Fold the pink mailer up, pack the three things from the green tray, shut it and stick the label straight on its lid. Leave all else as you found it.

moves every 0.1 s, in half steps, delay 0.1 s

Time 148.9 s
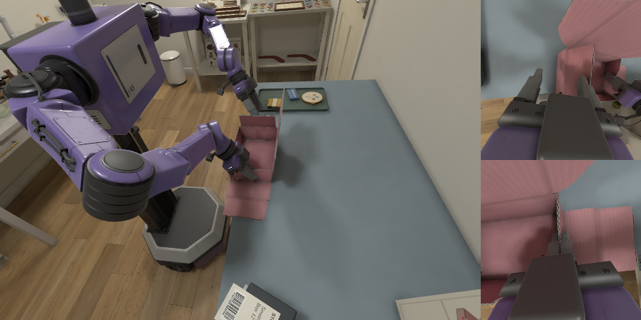C547 R498649369554584493488499401006e448564301 L506627428547580462472473408070e454567527

R499504502 L512516466513488477500
L506524469514488487500
L501530473513490493500
L499536477510492499500
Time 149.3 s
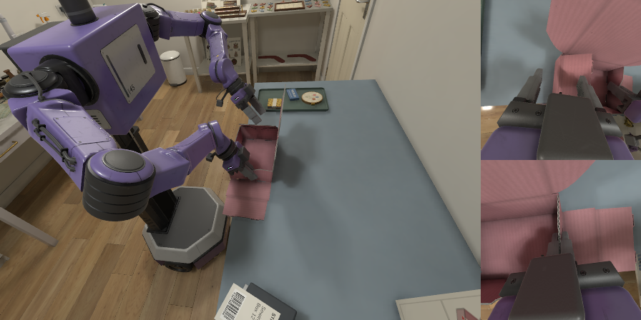C547 R498649368554584492487499401006e448564301 L508629422560575471475483405070e459574520

L498538483507494499500
L500540488
L499542493504496500510
L499544490505494498500
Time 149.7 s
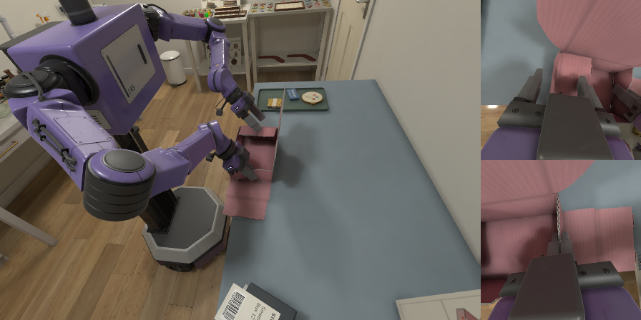C547 R498649368554584492487499401006e448564301 L507635419562575477479488403070e463578514

L494546485509492500483
L493546487514492499500
L495544493519490499487
L497540505524490498500
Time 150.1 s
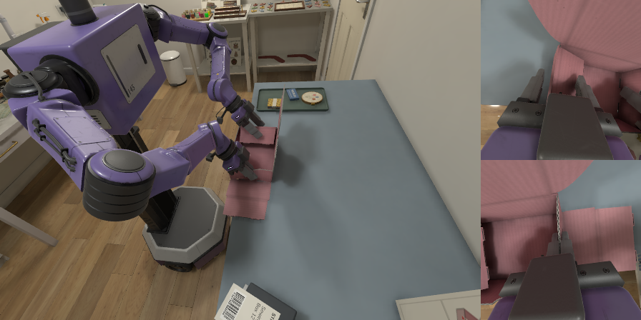C547 R498649369554584493487499401006e448564301 L507642417563576482482492402063e464582509

L498534515525488496489e506530462
L500524521523492497500
L502514524520494497484
L503508523
